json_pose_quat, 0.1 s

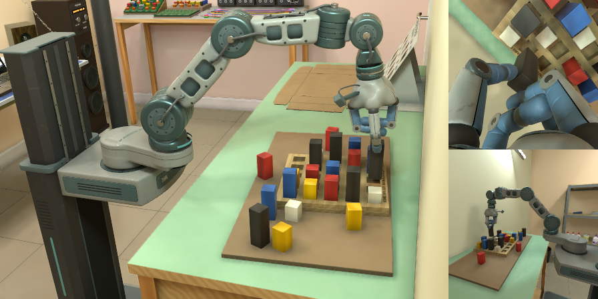R 720 43 1015, 14 1 -99, -12 99 -1, 28, tips 0 -24 158, -16 0 128, 0 23 158, 22 0 96. Base. Camera 802 -1115 1536, -34 84 -42, 94 35 -7
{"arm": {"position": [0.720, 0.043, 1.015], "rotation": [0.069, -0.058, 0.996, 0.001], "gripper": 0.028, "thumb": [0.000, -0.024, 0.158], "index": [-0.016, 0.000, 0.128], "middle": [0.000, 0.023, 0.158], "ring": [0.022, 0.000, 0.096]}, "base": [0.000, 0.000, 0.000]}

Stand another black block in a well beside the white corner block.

{"arm": {"position": [0.720, 0.044, 0.990], "rotation": [0.072, -0.057, 0.996, 0.002], "gripper": 0.013, "thumb": [0.000, -0.020, 0.157], "index": [-0.019, 0.000, 0.125], "middle": [0.000, 0.016, 0.155], "ring": [0.023, 0.000, 0.099]}}
